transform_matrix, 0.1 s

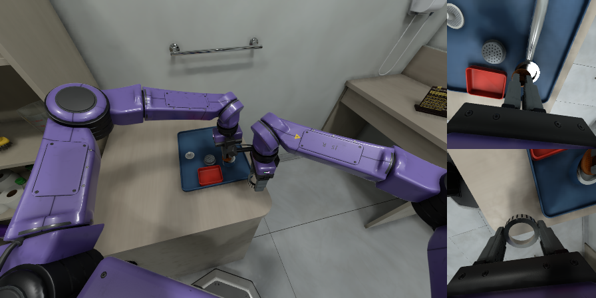R 449 -2 85, 0 0 -100, 93 36 0, 59. L 539 125 72, 0 0 -100, 49 -87 0, 11. Base. Head 16 48. Camera 127 21 565, 65 19 -74, 27 -96 0
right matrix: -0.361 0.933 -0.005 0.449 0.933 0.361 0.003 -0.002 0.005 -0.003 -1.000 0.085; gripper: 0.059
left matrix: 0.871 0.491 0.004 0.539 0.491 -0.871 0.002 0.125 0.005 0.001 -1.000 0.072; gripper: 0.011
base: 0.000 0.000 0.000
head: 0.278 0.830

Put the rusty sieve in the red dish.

right matrix: -0.361 0.933 -0.004 0.449 0.933 0.361 0.003 -0.002 0.004 -0.003 -1.000 0.085; gripper: 0.050
left matrix: 0.872 0.490 0.001 0.492 0.490 -0.872 0.002 0.152 0.002 -0.001 -1.000 0.074; gripper: 0.008
head: 0.276 0.830
